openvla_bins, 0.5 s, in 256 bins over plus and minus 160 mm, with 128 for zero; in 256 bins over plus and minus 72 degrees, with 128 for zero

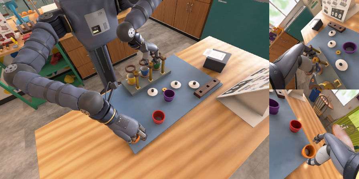R -10 174 500, 10 62 78, 92 23 -31, 71, tips 15 4 124, 24 90 126, 6 90 125, -10 41 66, -21 39 60. L 84 -137 642, 10 62 78, -87 44 -23, 18, tips 15 -30 124, 24 -63 125, 6 -63 125, -10 -40 61, -21 -40 55. Base. Camera 589, -10 -62 -78

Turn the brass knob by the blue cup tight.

128 128 128 128 128 128 188 128 128 128 128 128 128 128 128 128 128 128 128 128 128 128 128 128 128 136 177 190 10 128 128 128 128 128 128 128 128 128 128 128 126 128 128 126 128 128 128
